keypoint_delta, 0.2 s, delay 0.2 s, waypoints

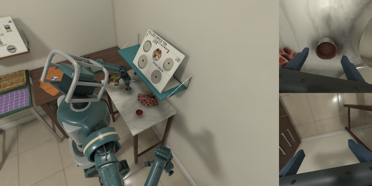R 142 880 264, 14 99 9, -51 0 86, 110. L -104 1009 1001, 13 99 5, -35 0 94, 82. Base. Camera 1084, 1 74 67, 100 -1 0

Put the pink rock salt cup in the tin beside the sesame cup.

R500500501502499500501499499 L500513501 B500500500
